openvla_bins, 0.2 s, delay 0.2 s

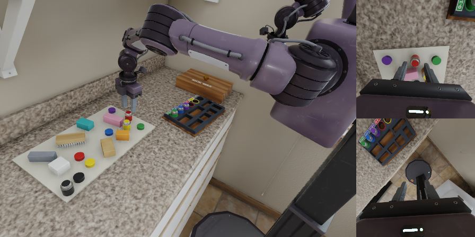R 322 -161 778, -13 80 59, 94 -9 32, 48. L -211 -50 871, -12 80 59, 78 44 -44, 45. Base. Camera 577, 13 -80 -59

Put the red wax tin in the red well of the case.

128 128 128 128 128 128 111 128 128 128 128 128 128 103 128 128 128
